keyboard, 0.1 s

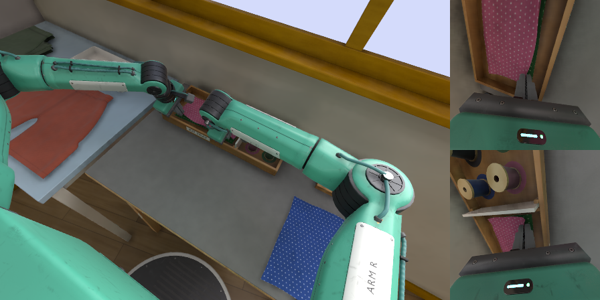R 44 575 453, 20 93 33, -48 38 -79, 2. L -134 577 557, 20 93 31, -49 37 -79, 2. Base. Camera 609, 5 83 56, 100 -6 0

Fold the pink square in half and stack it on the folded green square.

R> x2 L> z3
